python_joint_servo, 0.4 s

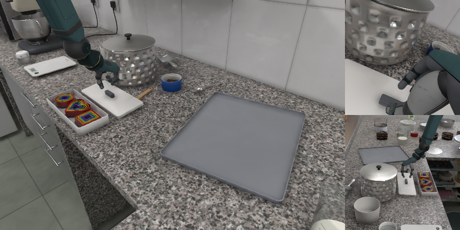R joints -33 69 95 -23 34, 547 349 71, -8 35 -93, 99 11 -5, 17, tips 15 24 125, 15 69 125, 7 44 74. Torso joints 903. Base. Camera 310 -519 498, 43 71 -56, 84 -53 -3
arm.servo_j([-0.569, 1.198, 1.657, -0.398, 0.592])
arm.gripper.move(0.017)
arm.move_thumb(0.015, 0.024, 0.125)
arm.move_index(0.015, 0.069, 0.125)
arm.move_middle(0.007, 0.044, 0.074)
torso.move(0.903)
base.move(0.000, 0.000, 0.000)

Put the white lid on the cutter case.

arm.servo_j([-0.572, 1.252, 1.645, -0.528, 0.475])
arm.gripper.move(0.018)
arm.move_thumb(0.015, 0.025, 0.125)
arm.move_middle(0.007, 0.043, 0.074)
